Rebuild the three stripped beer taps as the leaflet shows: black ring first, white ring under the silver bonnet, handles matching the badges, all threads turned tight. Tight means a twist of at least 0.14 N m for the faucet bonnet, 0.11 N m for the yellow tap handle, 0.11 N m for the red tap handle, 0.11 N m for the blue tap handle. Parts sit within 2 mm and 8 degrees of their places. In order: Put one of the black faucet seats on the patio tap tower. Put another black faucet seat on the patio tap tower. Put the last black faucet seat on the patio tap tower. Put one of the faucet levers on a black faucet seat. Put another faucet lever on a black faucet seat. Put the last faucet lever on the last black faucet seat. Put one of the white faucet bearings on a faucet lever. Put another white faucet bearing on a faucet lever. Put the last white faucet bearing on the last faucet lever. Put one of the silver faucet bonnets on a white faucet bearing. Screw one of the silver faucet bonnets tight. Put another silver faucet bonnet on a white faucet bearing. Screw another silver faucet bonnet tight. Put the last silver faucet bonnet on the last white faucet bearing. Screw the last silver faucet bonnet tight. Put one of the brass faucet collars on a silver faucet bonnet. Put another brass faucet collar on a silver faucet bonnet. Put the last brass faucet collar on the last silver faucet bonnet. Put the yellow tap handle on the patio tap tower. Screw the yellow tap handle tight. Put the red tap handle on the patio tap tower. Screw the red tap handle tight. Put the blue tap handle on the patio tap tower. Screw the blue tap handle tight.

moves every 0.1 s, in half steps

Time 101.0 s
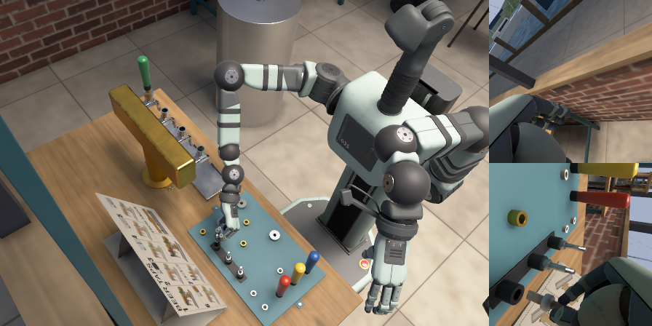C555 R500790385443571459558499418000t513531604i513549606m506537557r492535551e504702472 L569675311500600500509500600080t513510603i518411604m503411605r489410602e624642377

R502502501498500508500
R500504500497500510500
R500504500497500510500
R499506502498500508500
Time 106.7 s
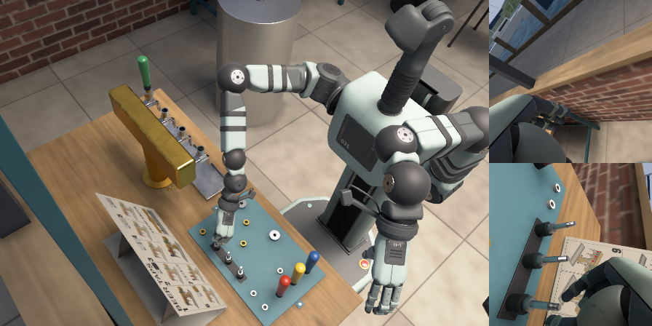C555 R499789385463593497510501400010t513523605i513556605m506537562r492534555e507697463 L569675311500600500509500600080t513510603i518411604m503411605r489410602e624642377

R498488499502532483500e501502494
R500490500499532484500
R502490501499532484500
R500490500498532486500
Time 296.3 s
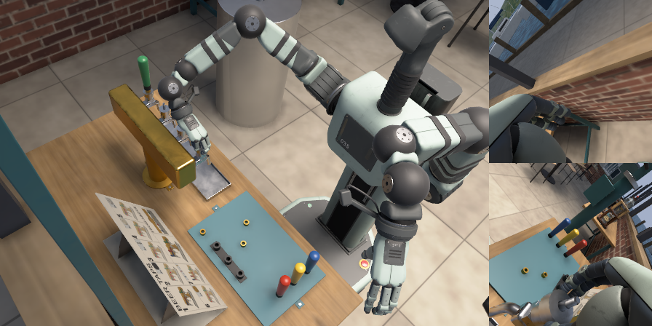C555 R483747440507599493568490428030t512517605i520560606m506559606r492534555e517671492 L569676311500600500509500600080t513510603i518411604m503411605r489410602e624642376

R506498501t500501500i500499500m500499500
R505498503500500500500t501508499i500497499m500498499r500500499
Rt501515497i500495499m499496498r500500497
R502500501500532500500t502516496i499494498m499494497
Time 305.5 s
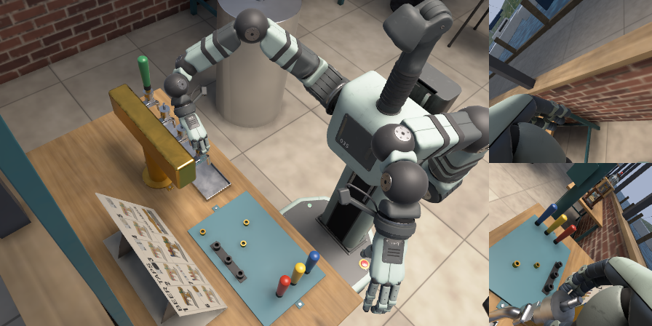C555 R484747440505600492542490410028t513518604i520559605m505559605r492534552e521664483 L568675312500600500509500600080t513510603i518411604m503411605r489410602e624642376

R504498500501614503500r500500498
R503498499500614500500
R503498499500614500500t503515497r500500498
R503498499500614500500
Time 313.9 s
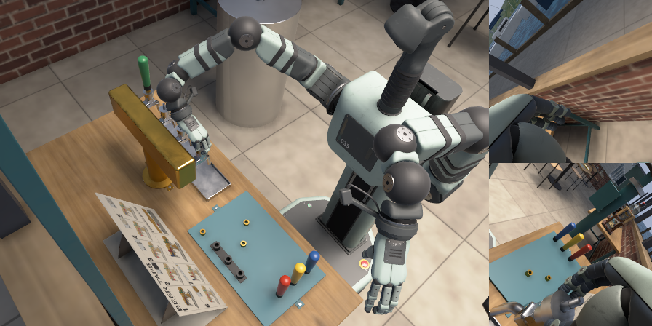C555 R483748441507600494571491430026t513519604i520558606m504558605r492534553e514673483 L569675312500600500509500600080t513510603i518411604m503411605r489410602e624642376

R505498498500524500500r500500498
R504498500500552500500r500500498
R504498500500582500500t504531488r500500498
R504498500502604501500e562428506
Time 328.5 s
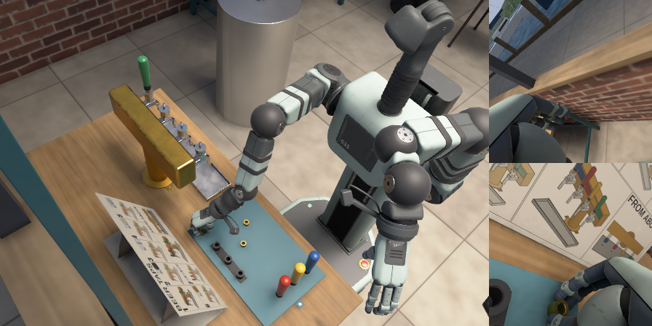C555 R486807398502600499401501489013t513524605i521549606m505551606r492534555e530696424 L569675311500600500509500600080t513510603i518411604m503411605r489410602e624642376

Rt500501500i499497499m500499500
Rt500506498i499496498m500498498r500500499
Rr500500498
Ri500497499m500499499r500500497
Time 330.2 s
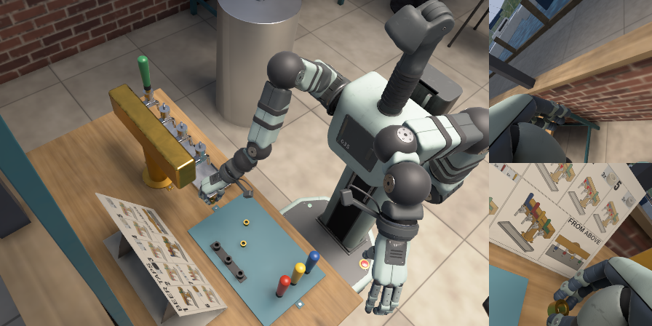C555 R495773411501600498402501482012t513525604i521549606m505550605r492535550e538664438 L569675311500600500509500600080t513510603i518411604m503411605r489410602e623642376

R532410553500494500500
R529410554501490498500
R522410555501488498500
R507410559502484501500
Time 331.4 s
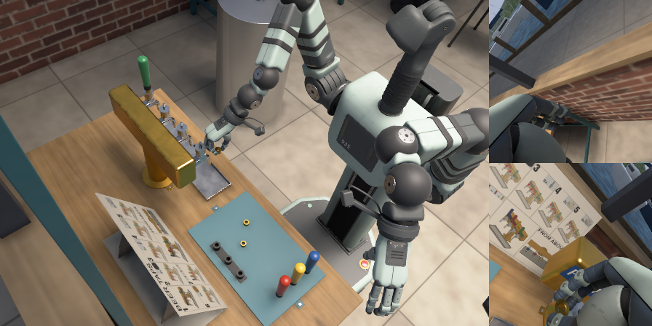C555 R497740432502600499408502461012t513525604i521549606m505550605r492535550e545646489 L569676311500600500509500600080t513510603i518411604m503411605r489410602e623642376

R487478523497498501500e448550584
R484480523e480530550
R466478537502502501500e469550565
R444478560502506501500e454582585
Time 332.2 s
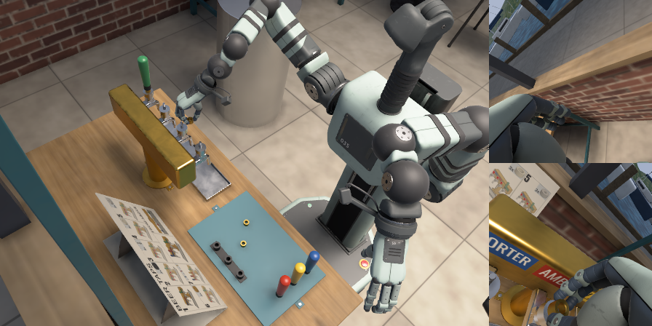C555 R473734457502600498404502473012t513525604i521549606m505550605r492535550e529675521 L569675312500600500509500600080t513510603i518411604m503411605r489410602e623642376

R426492571502518501500e489536517
R426492571502518501500
R429494568501518503500
R437496561501516503500
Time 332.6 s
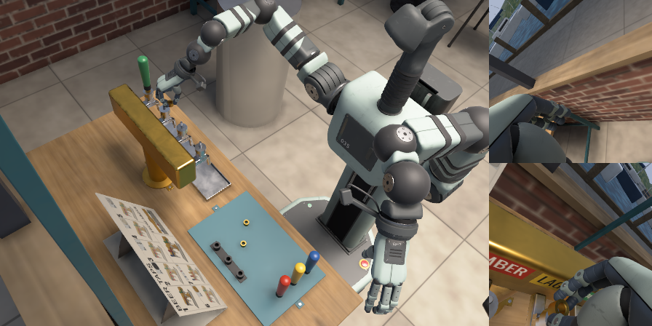C555 R456733473502600498401501486012t513525604i521549606m505550605r492535550e527680524 L569675312500600500509500600080t513510603i518411604m503411605r489410602e623642376

R456496545500512500500
R474494525500506500500
R490494511501502503500
hold
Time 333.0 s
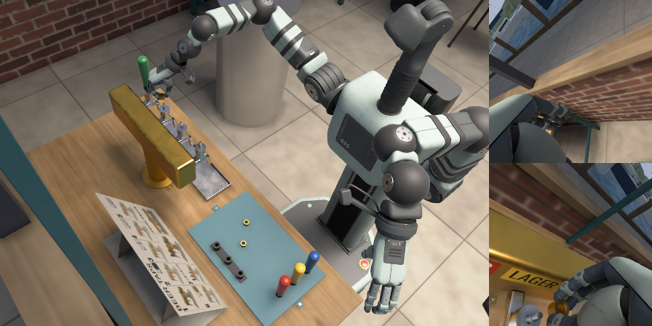C555 R451733478501600498401501490012t513525604i521549606m505550605r492535550e527680523 L569675312500600500509500600080t513510603i518411604m503411605r489410602e624642376

hold
hold
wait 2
R504498497
R506496496
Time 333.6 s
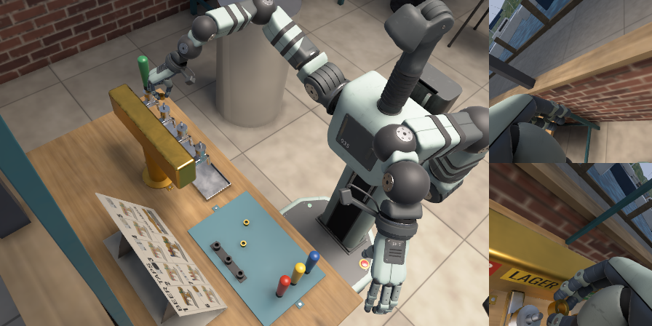C555 R451733478501600498401501490012t513525604i521549606m505550605r492535550e527681523 L569675312500600500509500600080t513510603i518411604m503411605r489410602e623642376

hold
hold
hold
R503508499
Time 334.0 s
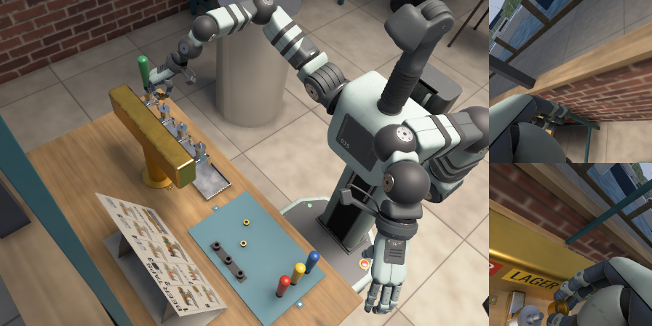C555 R451733478501600498401501490012t513525604i521549606m505550605r492535550e527680523 L569675312500600500509500600080t513510603i518411604m503411605r489410602e623642376

R504520500
R504528500e491524505
R504530500e488532505
R504532500e490530506
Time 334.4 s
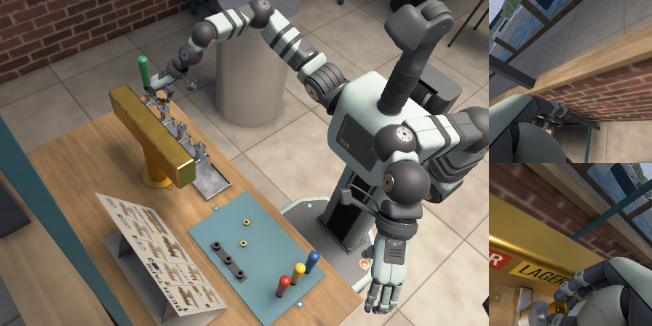C555 R451740478501600498400501490012t513525604i521549606m505550605r492535550e525685525 L569675312500600500509500600080t513510603i518411604m503411605r489410602e623642376

R504532500e491526505
R503526499e492522503
R503518499e495518502
R504508500
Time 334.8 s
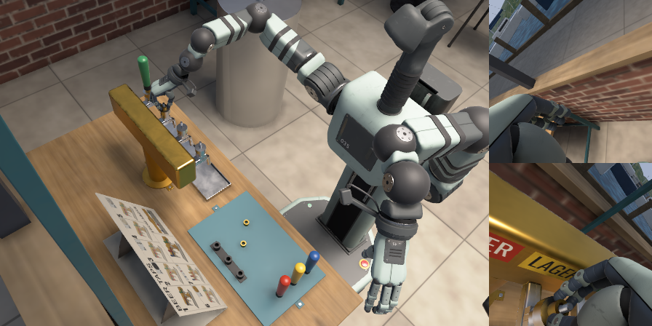C555 R451745478501600498400501490012t513525604i521549606m505550605r492535550e524690526 L569675312500600500509500600080t513510603i518411604m503411605r489410602e623642376

hold
hold
R502498501
hold
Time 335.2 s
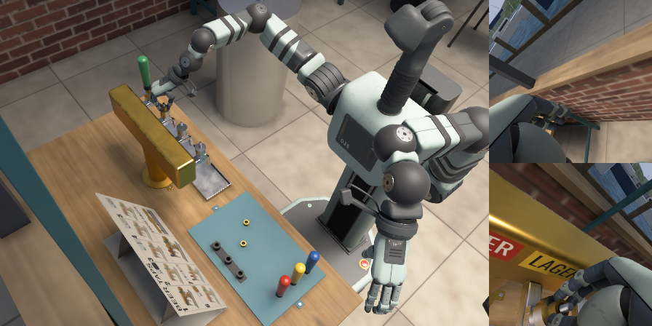C555 R451745478501600498400501490012t513525604i521549606m505550605r492535550e524691526 L569675312500600500509500600080t513510603i518411604m503411605r489410602e623642376

hold
hold
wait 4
Rt502506499i498495499m500499500
hold
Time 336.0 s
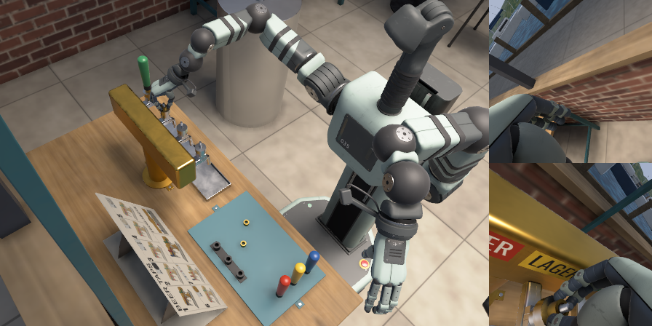C555 R451745478501600498400501490012t513525604i521548606m505550605r492535550e524691526 L569675312500600500509500600080t513510603i518411604m503411605r489410602e623642376

hold
hold
hold
hold
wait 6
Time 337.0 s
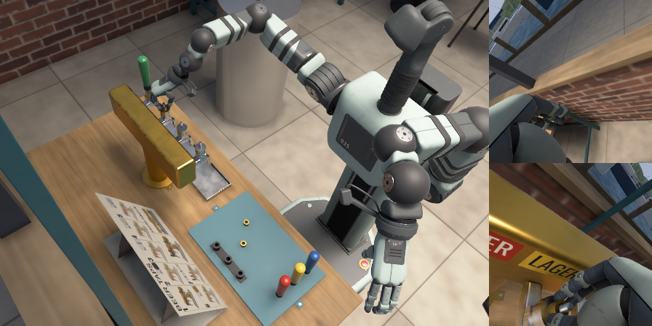C555 R451745478501600498400501490012t513525605i520549606m505551605r492535550e524691526 L569675312500600500509500600080t513510603i518411604m503411605r489410602e623642376

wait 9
Rt500504499i499497499
Rt500501500i500499500m500499500
Rt500499500i500501500m500501500
hold
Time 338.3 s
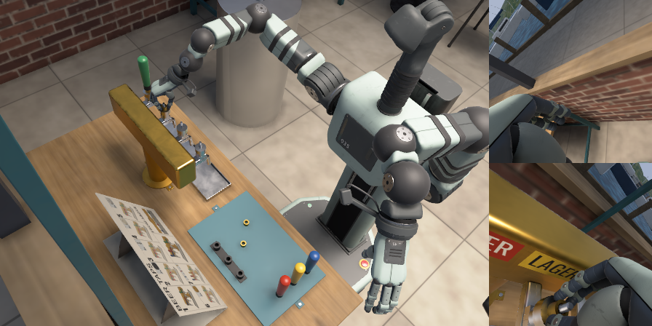C555 R451745478501600498400501490014t513524605i520550606m505551605r492535550e524691526 L569675312500600500509500600080t513510603i518411604m503411605r489410602e623642376

Rt500499500i500501500m500502500
Rt500499500i500501500
R503492499t500496500i500504500m500504500
R503486499t500494500i499508499m500506500r500500502
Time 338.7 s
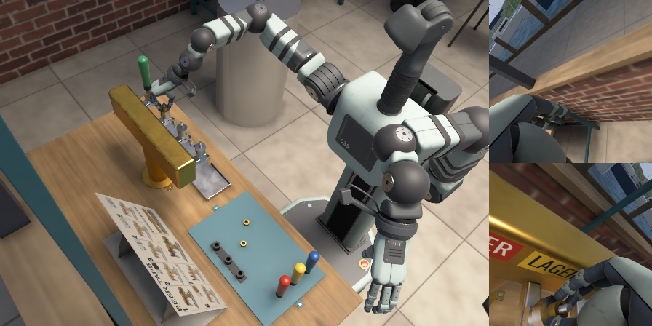C555 R451745478501600498400501490019t513521605i520552606m505554605r492535550e524690526 L569675312500600500509500600080t513510603i518411604m503411605r489410602e623642376

R504474500t500496500i500508499r500499504
R509464495500498500500t500502500i500502500m500499500r500499504
R528454480500488500500t500500499i500502500m500501500r500500503
R550452462500478500500t500498500i500503500m500503500r500500502
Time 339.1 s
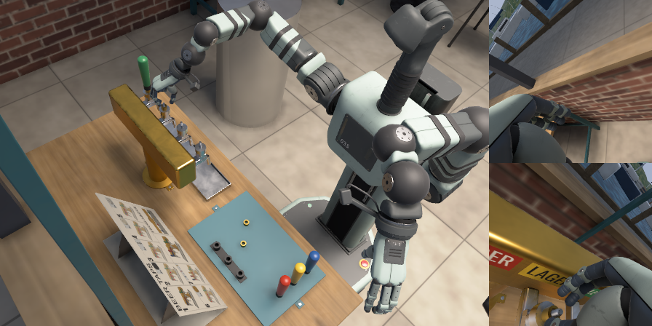C555 R455737475501600498401501484025t513520604i520557606m505557605r492534554e525688526 L569675312500600500509500600080t513510603i518411604m503411605r489410602e623642376

R567458448500470500500t500498500
R577464442500466500500
R579468438500466500500
R579470438500468500500
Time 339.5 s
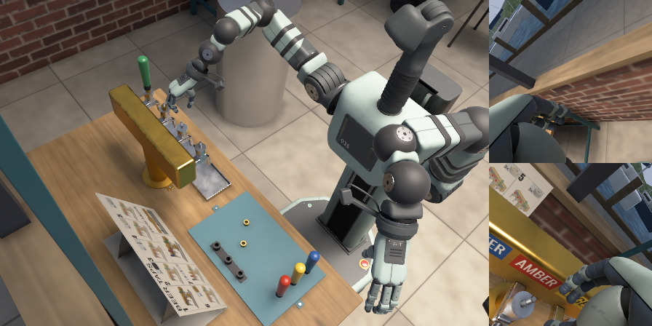C555 R471729462501600498408500460029t513518605i520560606m505560606r492534555e528685527 L569675312500600500509500600080t513510603i518411604m503411605r489410602e623642376

R579478438498474499500
R582488437499480497500
R582504437501488498500
R577520437
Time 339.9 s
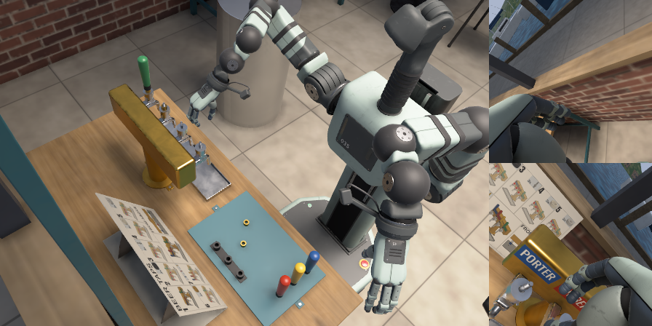C555 R488728448502600499414501449030t513518605i520561606m505560606r492534555e529679524 L569675312500600500509500600080t513510603i518411604m503411605r489410602e623642376

R569540440498496499500e486476464
R560556445498492499500e476488462
R549570450498488499500e467504457
R541578453500486500500e463510453
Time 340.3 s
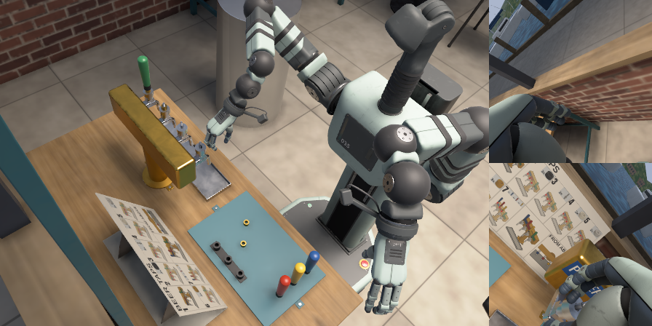C555 R500742436502600499417501444030t513518605i520561606m505560606r492534555e524675515 L569675312500600500509500600080t513510603i518411604m503411605r489410602e623642376

R540580455500486500500
R540580455498486499500
R540580455498486499500
R540580455499486502500
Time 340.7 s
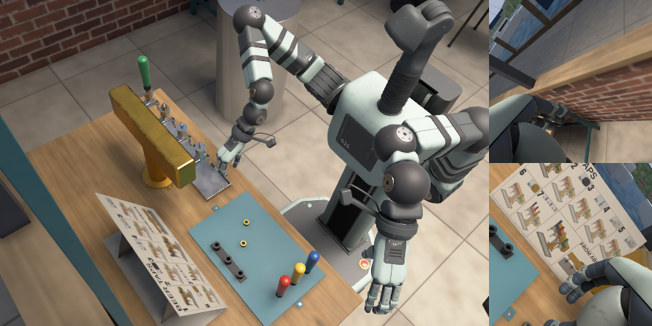C555 R508760426502600499424501435030t513518605i520561606m505560606r492534555e516676502 L569675312500600500509500600080t513510603i518411604m503411605r489410602e623642376

R540580455499486502500
R540582455500486500500
R539582457498486499500
R539580457498484499500
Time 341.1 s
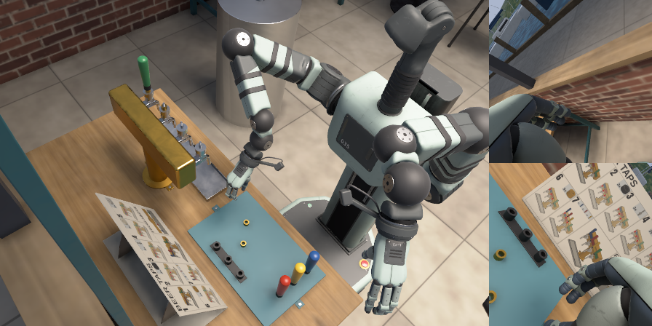C555 R516778416502600499431501428030t513518605i520561606m505560606r492534555e509683483 L569676311500600500509500600080t513510603i518411604m503411605r489410602e623642376

R539580457500484500500
R538580458500486500500
R529578467499490502500
R519574478499494502500
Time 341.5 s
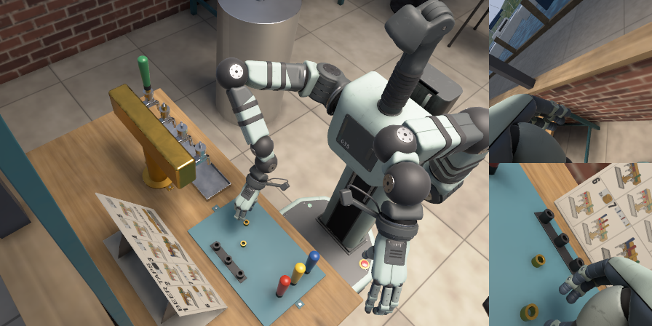C555 R522796408501600500438501422030t513518605i520561606m505560606r492534555e506696467 L569676311500600500509500600080t513510603i518411604m503411605r489410602e623642376

R511554492
R504532500
R502514501
R502504501
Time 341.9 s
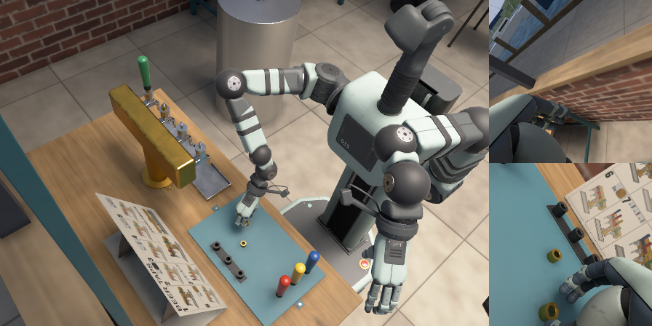C555 R523803407501600500438501421030t513518605i520561606m505560606r492534555e506703464 L569675312500600500509500600080t513510603i518411604m503411605r489410602e624642376

hold
hold
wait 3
R500498500
hold
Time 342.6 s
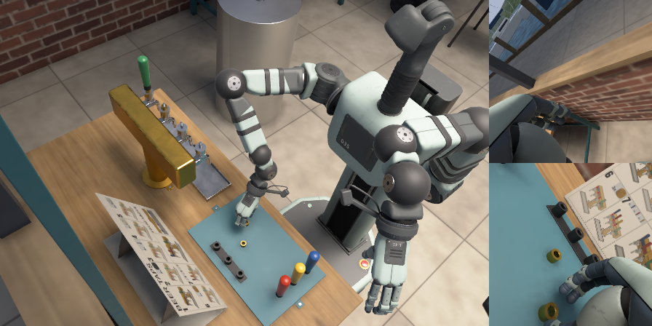C555 R523802407501600500438501421030t513518605i520561606m505560606r492534555e506703464 L569675311500600500509500600080t513510603i518411604m503411605r489410602e624642376

hold
hold
R501508503
R501516503e498518508
R502520501
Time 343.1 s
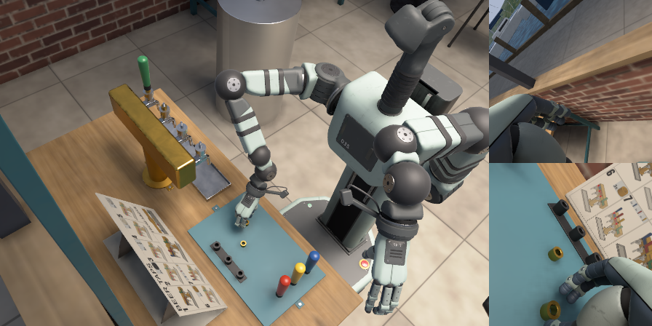C555 R523804408501600500438501421030t513518605i520561606m505560606r492534555e505705465 L569675311500600500509500600080t513510603i518411604m503411605r489410602e624642376

R502518501t500503500i500497500m500498500
R502510501500498500500t500506500i500494500m500494500
Rt500506500i500494500
Rt500505500i500494500m500494500
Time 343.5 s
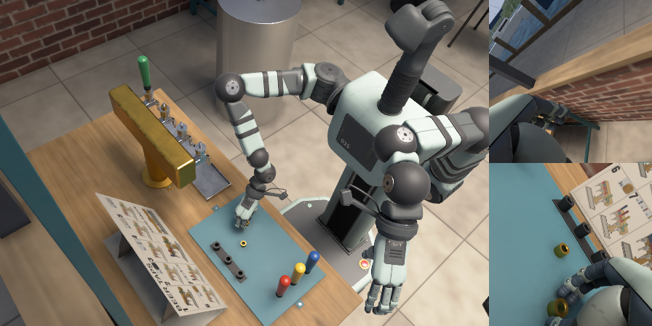C555 R522807408501600500439501421020t513523605i520556606m505556606r492534555e505707465 L569676311500600500509500600080t513510603i518411604m503411605r489410602e624642376

Rt500504500i500494500m500494500
Rt500505500i500494500m500494500
Rt500501500i500498500m500494500
R502500501t500500499i500499499m500494499
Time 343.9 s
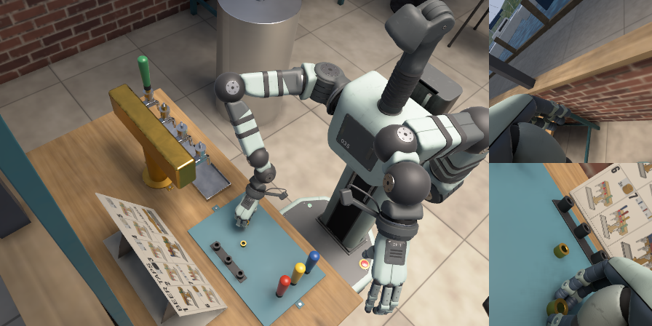C555 R522807407501600500439501421013t512525605i520551606m505550606r492534555e505707465 L569675311500600500509500600080t513510603i518411604m503411605r489410602e624642376

Rt501506498i499495498m500498498
Rt501509498r500500498
Rt500508498m500500499
R502492501t500507499r500500497
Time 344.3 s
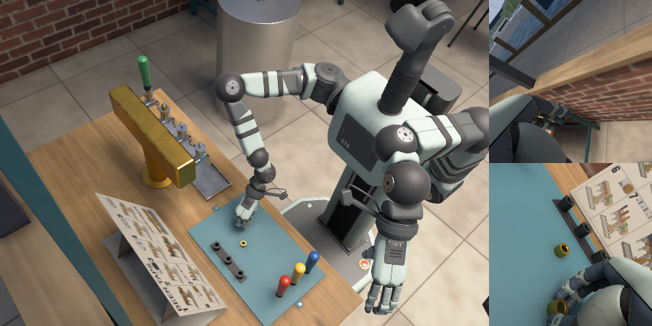C555 R523807408501600500439501421012t512525605i520551606m505549605r492534554e505707465 L569675311500600500509500600080t513510603i518411604m503411605r489410602e624642376

R502478501
R499454502t501506499m500498499r500501498
R496430509
R491412518500498500500
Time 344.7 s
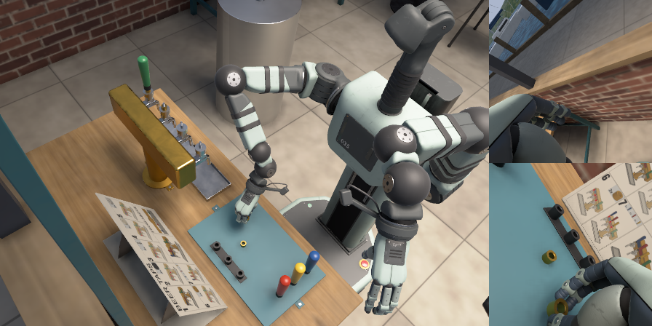C555 R522798408501600500439501421012t512525605i520551606m505550605r492535551e505700467 L569676311500600500509500600080t513510603i518411604m503411605r489410602e624642376

R483402530500494500500e507430577
R475402541500490500500
R469406550500490500500t502507498
R468410553500490500500r500500499
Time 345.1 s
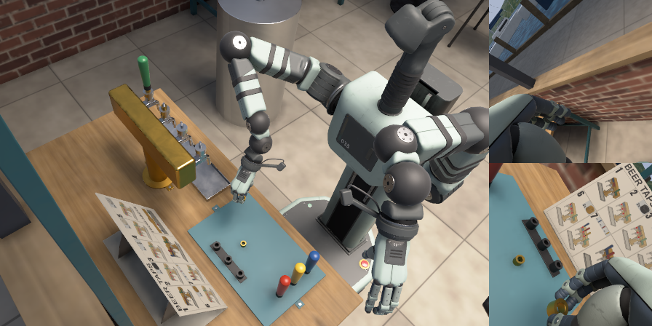C555 R517777416502600499444500417012t512525605i520551606m505550605r492535551e509686488 L569675312500600500509500600080t513510603i518411604m503411605r489410602e624642376

R468412553500488500500m500497499
R468412551502488501500t501507498
R468412551502488501500e541516602
R463412553500488500500
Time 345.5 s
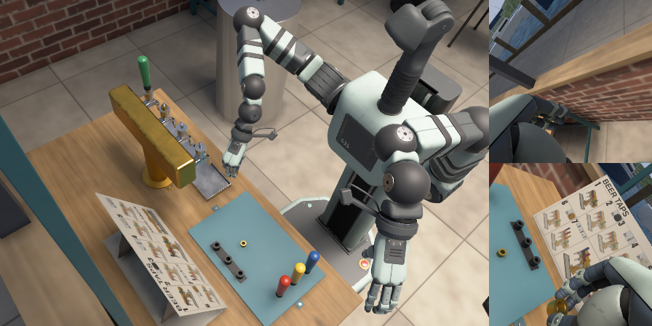C555 R510757428502600499452500412012t513525605i520551606m506549605r492535550e518685514 L569675312500600500509500600080t513510603i518411604m503411605r489410602e623642376

R456416554501488498500
R448422552503488499500e521536548
R441430553502488501500e512536530
R433440552500488500500e507522517
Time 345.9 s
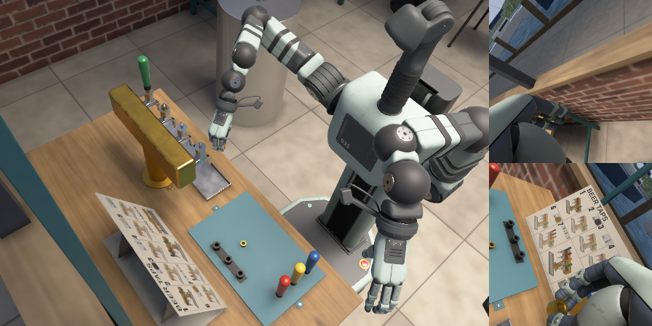C555 R498740440502600498461499408012t513525605i520551606m506549605r492535550e524694527 L569675312500600500509500600080t513510603i518411604m503411605r489410602e623642376

R423448549500488500500e501504503
R417456551502488501500e497486492
R414462549502488501500
R416472546501488503500
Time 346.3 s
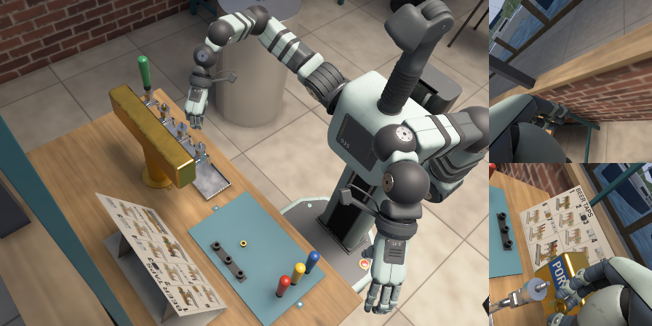C555 R480731451503600498470499405012t513525605i520551606m506549605r492535550e524692526 L569675312500600500509500600080t513510603i518411604m503411605r489410602e623642376

R422486542501490503500
R442500532502494501500
R470516516502496501500
R493518505
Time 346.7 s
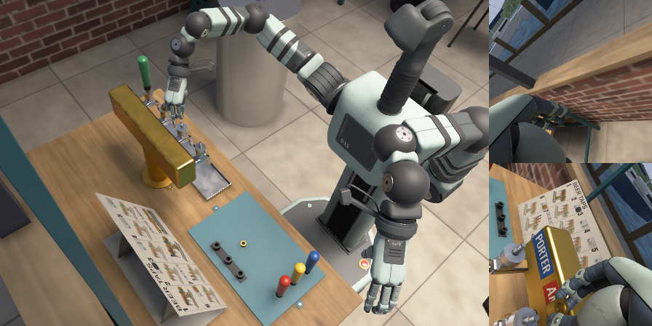C555 R467731458502600498475499403012t513525605i520551606m506549605r492535550e522688522 L569675312500600500509500600080t513510603i518411604m503411605r489410602e624642376

R502510501
hold
hold
hold
hold
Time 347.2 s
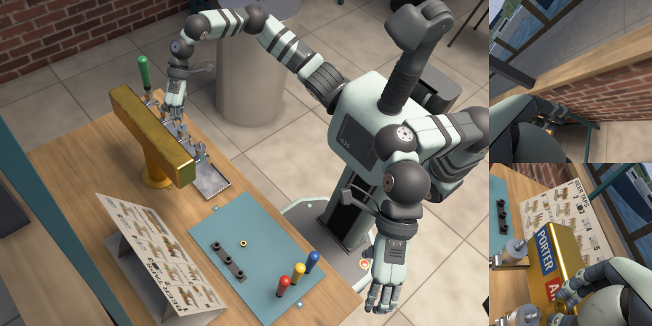C555 R467733459502600499475499403012t513525605i520551606m506549605r492535550e522689522 L569675312500600500509500600080t513510603i518411604m503411605r489410602e624642376

hold
R505496498
hold
R504498500
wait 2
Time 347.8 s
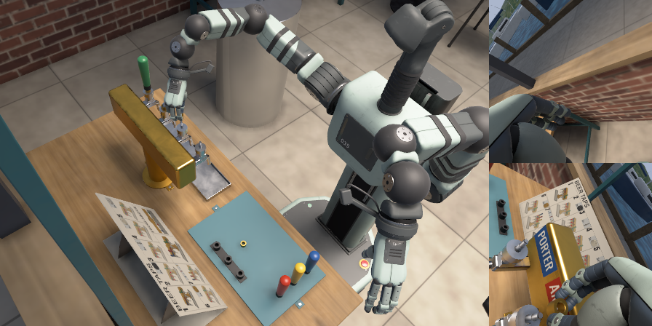C555 R467733458502600499475499403012t513525605i520551606m506549605r492535550e522689522 L569675312500600500509500600080t513510603i518411604m503411605r489410602e624642376

R504508502
R504518502
R504526502
R504528502
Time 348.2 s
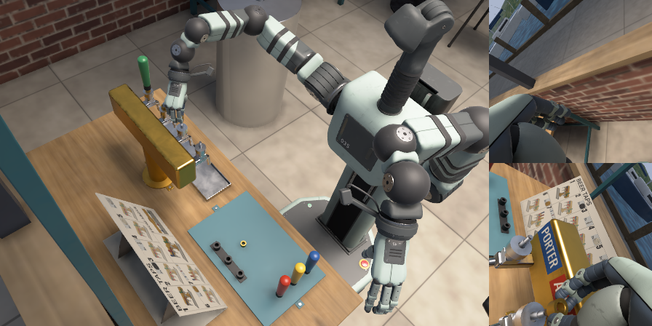C555 R467736459502600499475499403012t513525605i520551606m506549605r492535550e522691523 L569675312500600500509500600080t513510603i518411604m503411605r489410602e624642376

R504532502
R504534500
R504528500
R504516500
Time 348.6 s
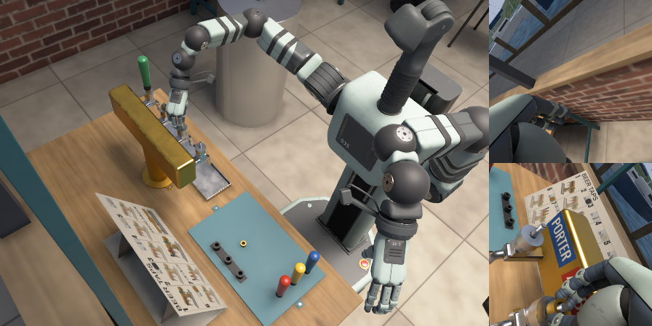C555 R467743459502600499475499403012t513525605i520551606m506549605r492535550e522694525 L569675312500600500509500600080t513510603i518411604m503411605r489410602e624642376

R503508499
hold
hold
R504498502
hold
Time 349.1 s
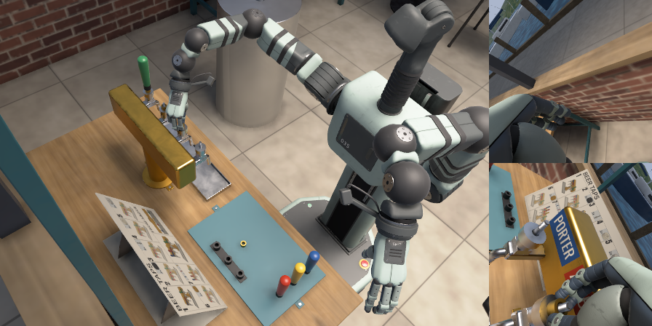C555 R467745459502600499475499403012t513526605i520551606m506549605r492535550e522695525 L569675312500600500509500600080t513510603i518411604m503411605r489410602e624642376

Rt501506499i500497500m500498500
R503498499t500502500i500499500m500499500
Rt500499500i500500499m500500499
Ri500501500m500501500
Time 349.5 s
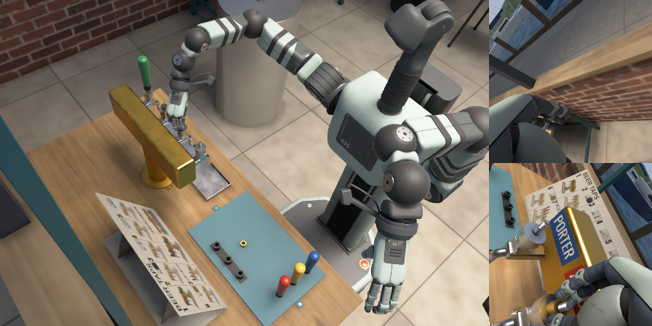C555 R467745459502600499475499403013t512525605i521551606m506550605r492535550e522695525 L569675312500600500509500600080t513510603i518411604m503411605r489410602e624642376

Rt500499500i500501500m500501500
Ri500502500m500502500
Rt500497500i499503500m500503500
R504492500t500495500i499506500m500507500r500500502
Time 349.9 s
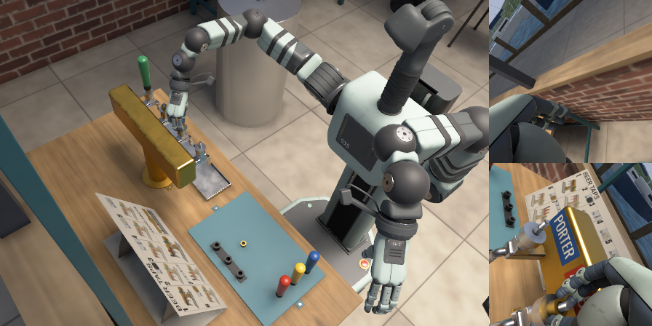C555 R467745459502600499475499403017t512523605i520553606m506552605r492535550e522695525 L569675312500600500509500600080t513510603i518411604m503411605r489410602e623642376

R504484500t500496500r500499503
R503474499t500499500r500499504
R506464496t500502500i500500499m500501500
R528460480500508500500t500499500i500502500m500503500r500500502
